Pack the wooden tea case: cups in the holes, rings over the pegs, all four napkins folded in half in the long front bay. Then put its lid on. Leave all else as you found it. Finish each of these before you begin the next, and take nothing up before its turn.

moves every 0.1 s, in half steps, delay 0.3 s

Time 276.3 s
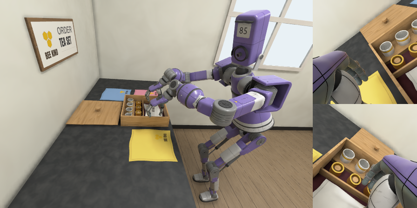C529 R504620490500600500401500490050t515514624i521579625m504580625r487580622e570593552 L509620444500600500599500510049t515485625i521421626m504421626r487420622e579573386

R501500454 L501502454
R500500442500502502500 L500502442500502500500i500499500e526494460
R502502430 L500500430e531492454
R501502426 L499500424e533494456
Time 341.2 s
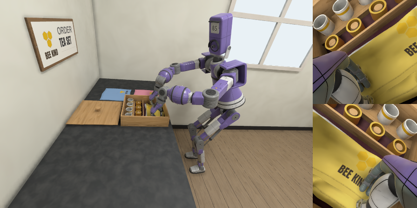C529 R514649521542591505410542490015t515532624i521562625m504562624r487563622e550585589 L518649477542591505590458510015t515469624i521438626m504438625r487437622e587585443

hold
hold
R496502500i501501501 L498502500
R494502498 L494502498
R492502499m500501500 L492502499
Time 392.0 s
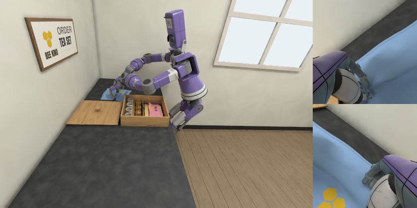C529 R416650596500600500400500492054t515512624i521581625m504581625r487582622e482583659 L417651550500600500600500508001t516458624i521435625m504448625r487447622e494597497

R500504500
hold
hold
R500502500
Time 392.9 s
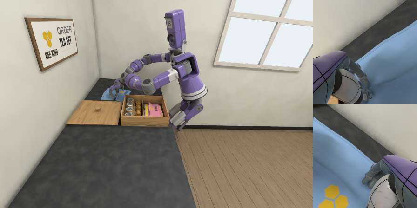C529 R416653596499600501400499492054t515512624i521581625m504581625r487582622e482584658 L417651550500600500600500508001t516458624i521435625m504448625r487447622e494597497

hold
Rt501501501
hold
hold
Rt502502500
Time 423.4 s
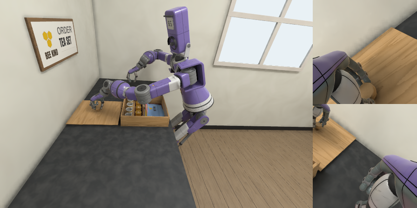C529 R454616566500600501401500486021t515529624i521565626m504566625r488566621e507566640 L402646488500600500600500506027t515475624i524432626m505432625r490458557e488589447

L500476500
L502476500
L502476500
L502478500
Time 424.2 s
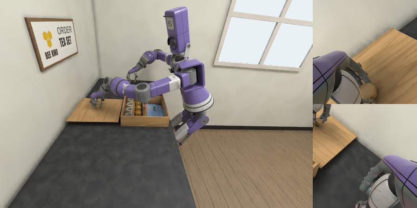C529 R454616566500600501401500486021t515529624i521565626m504566625r488566621e507566640 L402639488500600500600500506027t515475624i524432626m505432626r489457556e488586445

L500492500
L500494500
hold
hold
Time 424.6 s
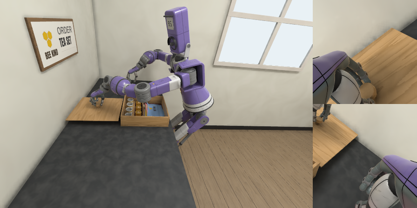C529 R454616566500600501401500486021t515529624i521565626m504566625r488566621e507566640 L402637488500600500600500506027t515475624i524432626m505432626r489457556e488585445

hold
L502490500
L502482500
L500472500502500502500
L500464500
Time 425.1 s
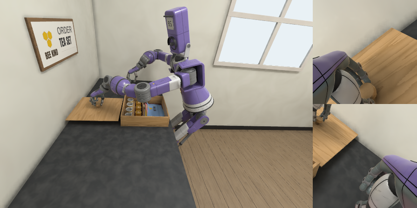C529 R454616566500600501401500486021t515529624i521565626m504566625r488566621e507566640 L402637488500600500600500506027t515475624i524432626m505432626r489457556e488585445

L502460500
L502456502
L502458500
L502456500
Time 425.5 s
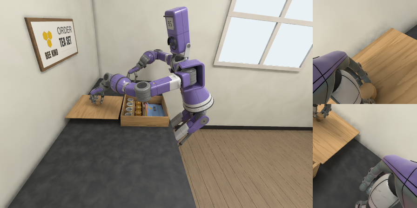C529 R454616566500600501401500486021t515529624i521565626m504566625r488566621e507566640 L402632488499600501600500506027t515475624i524432626m505432626r489457556e488584443

L506456500e498474494
L512460501e501476490
L522466503e503482486
L530472504
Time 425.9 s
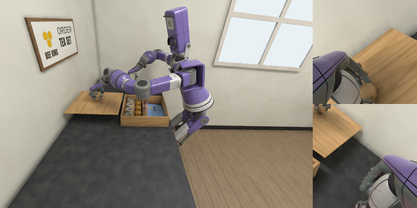C529 R454616566500600501401500486021t515529624i521565626m504566625r488566621e507566640 L403623488499600501600501506027t515475624i524432626m505432626r489457556e488580443

L536480504
L538486504
L538494504
L538496504
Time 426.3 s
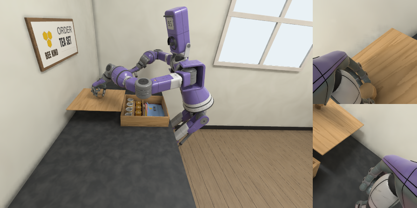C529 R454616566500600501401500485021t515529624i521565626m504566625r488566621e507566640 L409616489499600501600501506027t515475624i524432626m505432626r489457556e490576438

L540496503
L540496503
L540496505
L538496504
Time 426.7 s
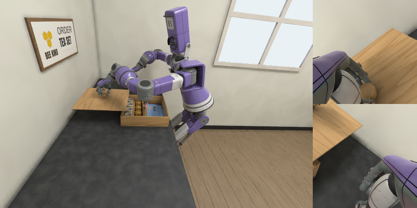C529 R454616566500600500401500486021t515529624i521565626m504566625r488566621e507566640 L417616489499600501600501506027t515475624i524432626m505432626r489457556e492577435

L538496504e511494483
L534496504
L530496504
L524496502
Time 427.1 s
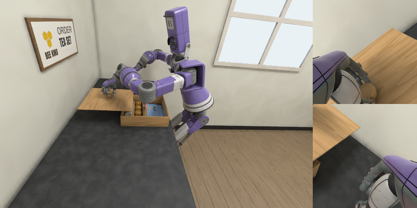C529 R454616566500600500401500486021t515529624i521565626m504566625r488566621e507566640 L425616490499600501600501506027t515475624i524433626m505432626r489457556e495578431

L518496501
L512496501
hold
L502496500
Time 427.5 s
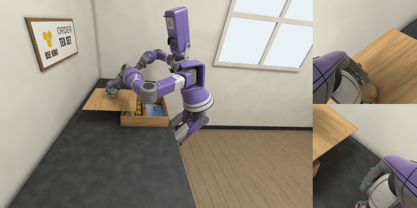C529 R454616566500600501401500486021t515529624i521565626m504566625r488566621e507566640 L432616491499600501600501506027t515475624i524433626m505432626r489457556e497578428

hold
hold
B496500500
B487500500
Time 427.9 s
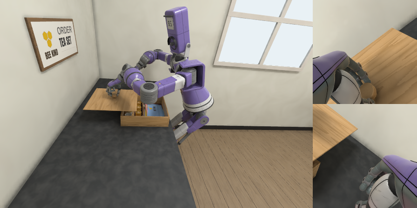C529 R454616566500600501401500486021t515529624i521565626m504566625r488566621e507566640 L433616491500600501600500506027t515475624i524433626m505432626r489457556e497578428

B474500500
Li498517495m500514495 B461500500
B450500500
L506492502 B443500500
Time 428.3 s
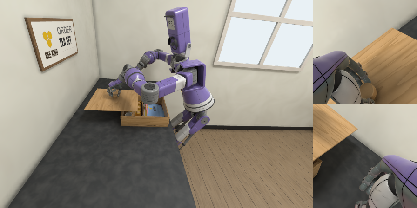C529 R457617567500600501401501485021t515529624i521565626m504566625r488566621e510566640 L435617491500600501600500506027t515475624i524432626m505432626r489457556e499578428

B440500500
B440500500
B444500500
B450500500
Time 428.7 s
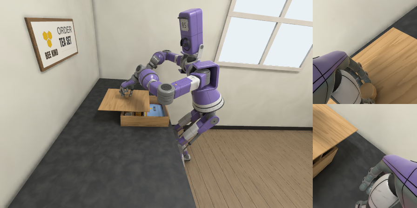C529 R480616569500600501401500485021t515529624i521565626m504566625r488566621e530566643 L459616494500600501600500506027t514475624i524433626m506432626r489457556e520578430

B458500500
B470500500
B482500500
hold
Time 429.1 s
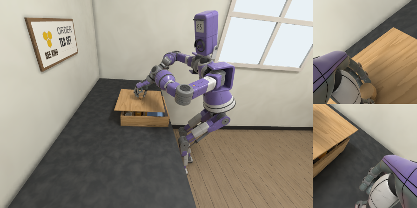C529 R506616572500600500401500486021t515529624i521565626m504566625r488566621e559566646 L485616497499600501600501506027t514475624i524433626m506432626r489457556e549578433

hold
L496504498 B500500500
L500508500
L504508500500498500500
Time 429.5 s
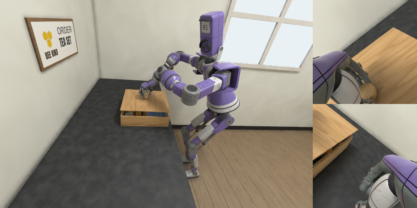C529 R511616573500600501401500486021t515529624i521565626m504566625r488566621e564566646 L489616497499600501600501506027t514475624i524433626m506432626r489457556e554578434

L500508500
L496510498498498500500
L498510500
L500508500
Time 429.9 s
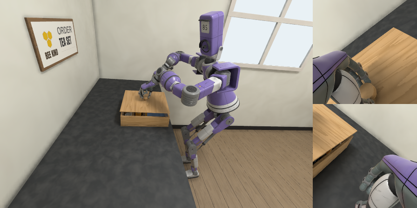C529 R511616573500600501401500486021t515529624i521565626m504566625r488566621e564566646 L489618497500600501600500507027t514475624i524433626m506432626r489457556e554579434

L500508498500498502500
L500510498t504472490i497518494
L500510500
hold
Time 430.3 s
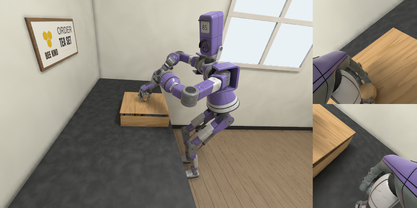C529 R511616573500600501401500486021t515529624i521565626m504566625r488566621e564566646 L489622497499600500600501508027t514475624i524433626m506432626r489457556e554580434

L500498500
hold
hold
hold
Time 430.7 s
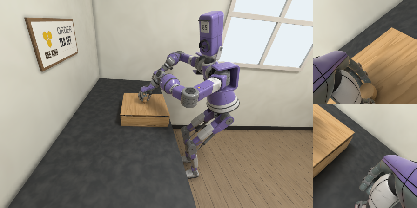C529 R510616573500600501401500486021t515529624i521565626m504566625r488566621e564566646 L489623497499600500600501508027t515475624i524433626m506433626r489457556e554581434

hold
L502496500500502500500
hold
L502496500498502500500
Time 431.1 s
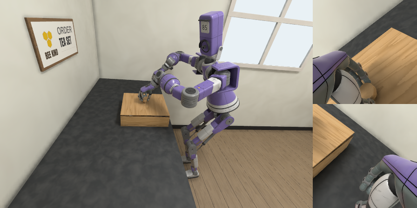C529 R510616573500600501401500486021t515529624i521565626m504566625r488566621e564566646 L489624497499600500600501508027t515475624i524433626m506433626r489457556e554582434

L502498502
L502498502500502500500
hold
hold
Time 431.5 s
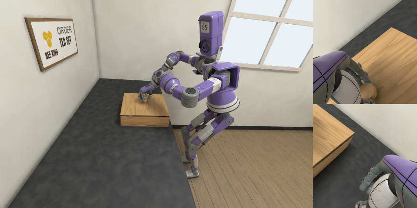C529 R510616573500600501401500486021t515529624i521565626m504566625r488566621e564566646 L489624497499600499600501507027t515475624i524433626m506433626r489457556e554581434

hold
hold
L502498500
L502500500
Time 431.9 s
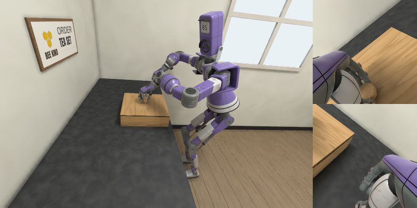C529 R510616573500600501401500486021t515529624i521565626m504566625r488566621e564566646 L489624497499600499600501506027t515475624i524433626m506433626r489457556e555582434

L502502500
hold
L500500502
L500500502
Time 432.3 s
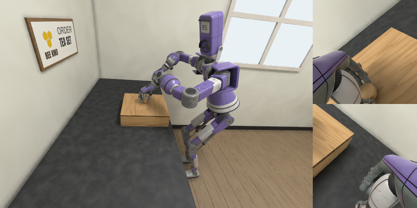C529 R510616573500600501401500486021t515529624i521565626m504566625r488566621e564566646 L489625497499600499600501506027t515475624i524433626m506433626r489457556e555582434

L500502500
L500502500
L500500500
L500500500
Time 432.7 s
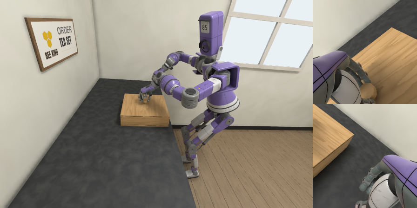C529 R510616573500600501401500486021t515529624i521565626m504566625r488566621e564566646 L489625497499600499600501506027t515475624i524433626m506433626r489457556e555582434

L500500500
L502502500t502471490
L502504500
L500496500
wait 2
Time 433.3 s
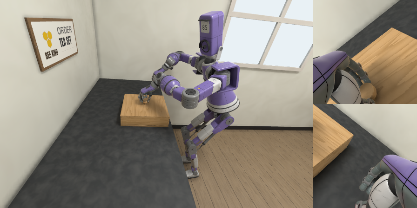C529 R511616573500600501401500486021t515529624i521565626m504566625r488566621e564566646 L489626497499600499600501506027t515475624i524433626m505433626r489457556e555583434

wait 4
L500502500
L500506500
L500510500
L500512500
L502514500
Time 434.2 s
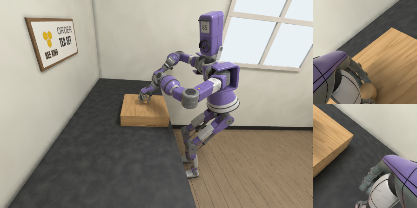C529 R511616573500600501401500486021t515529624i521565626m504566625r488566621e564566646 L489626497499600499600501506027t515475624i524433626m505433626r489457556e555583434

L502516500
hold
hold
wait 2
L502518500
